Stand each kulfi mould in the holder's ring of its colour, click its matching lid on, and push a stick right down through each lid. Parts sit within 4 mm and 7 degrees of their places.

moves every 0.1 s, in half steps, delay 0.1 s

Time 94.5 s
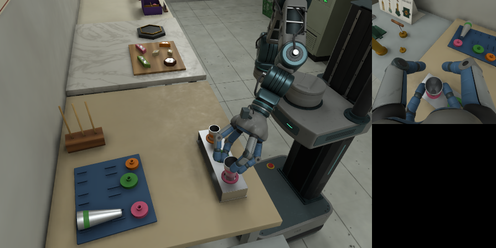C541 R532647378451569447481551584060t500461656i538500656m500540657r459500657e581561467

R502520502
hold
R498504500
hold
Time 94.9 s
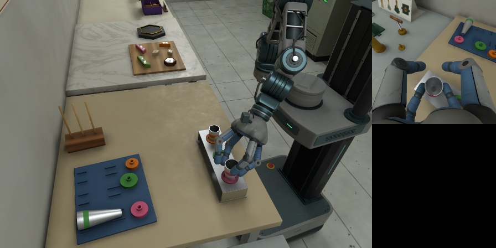C541 R533651378451569447481551584060t500461656i538500656m500540657r459500657e582562466

hold
R500500500t500499500
R500498500t500497501i503500501m500499500r501500500
Rt500494501i507500501m500505500r496500500
R500494500t500492501i510500501m500508500r493500500
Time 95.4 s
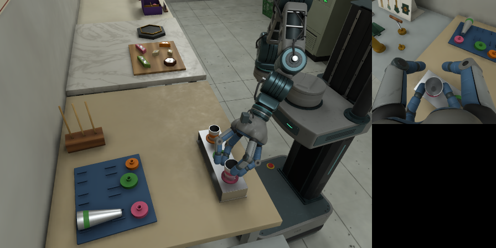C541 R533651378451569447481551584061t500460657i539500656m500540657r459500657e581562466

R506482508t500493500m500508500r492500500
R512466514t500495500i506500500m500506500
R500446514498502500500t500496500i505500500m500505500r495500500
R480438504498506502500
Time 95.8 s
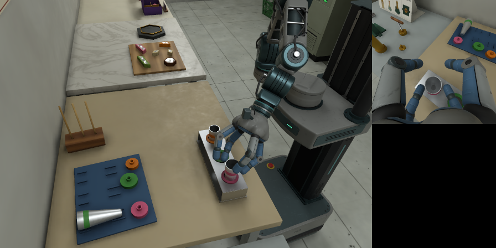C541 R534647380451569447481551584077t500452657i548500657m500548657r452500657e583560469

R444456489498510504500
R414482473498514504500
R397502468498516506500
R395510466496514506500e459534443
